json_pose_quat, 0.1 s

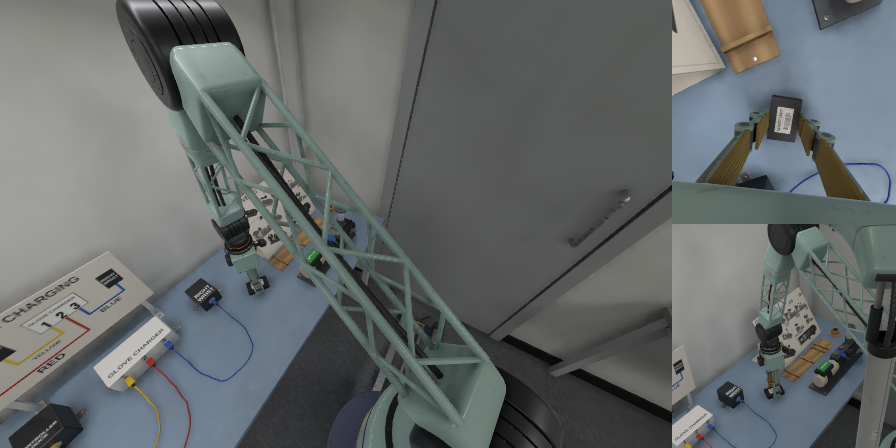R 635 385 30, 0 0 -100, -97 -26 0, 54. Base. Head -14 44. Camera 60 189 857, 70 -18 -69, -25 -97 0
{"arm": {"position": [0.635, 0.385, 0.030], "rotation": [0.002, -0.793, 0.610, 0.001], "gripper": 0.054}, "base": [0.000, 0.000, 0.000], "head": [-0.252, 0.764]}

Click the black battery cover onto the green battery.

{"arm": {"position": [0.635, 0.384, 0.033], "gripper": 0.045}}
